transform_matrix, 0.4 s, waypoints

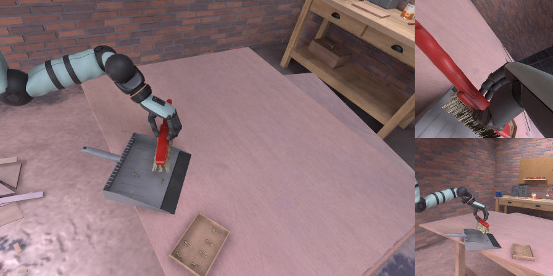R 464 -219 943, -8 -30 -95, 87 -49 8, 30, tips 15 24 124, 22 68 125, 5 69 125, -12 65 122, -32 64 109. Base. Camera 222 -725 1536, 44 53 -72, 85 -51 15
matrix: 0.490 0.868 -0.082 0.464 0.819 -0.490 -0.299 -0.219 -0.300 0.080 -0.951 0.943; gripper: 0.030; thumb: 0.015 0.024 0.124; index: 0.022 0.068 0.125; middle: 0.005 0.069 0.125; ring: -0.012 0.065 0.122; little: -0.032 0.064 0.109
base: 0.000 0.000 0.000

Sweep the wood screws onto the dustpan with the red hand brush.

matrix: 0.347 0.937 -0.034 0.525 0.888 -0.340 -0.309 -0.144 -0.301 0.077 -0.950 0.946; gripper: 0.015; thumb: 0.019 0.063 0.108; index: 0.020 0.046 0.118; middle: 0.005 0.055 0.119; ring: -0.012 0.060 0.121
